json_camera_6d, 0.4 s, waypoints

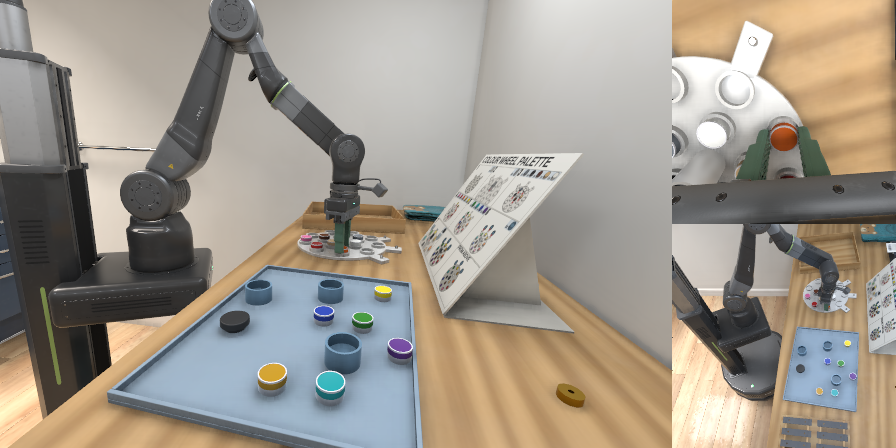R 15 53 745, -4 97 23, -36 20 -91, 29. Camera 249, 5 -97 -22
{"arm": {"position": [0.015, 0.053, 0.745], "rotation": [0.931, 0.120, -0.344, -0.362, 0.195, -0.912], "gripper": 0.029}}

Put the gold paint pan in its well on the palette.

{"arm": {"position": [0.015, 0.054, 0.744], "rotation": [0.931, 0.120, -0.344, -0.362, 0.194, -0.912], "gripper": 0.039}}
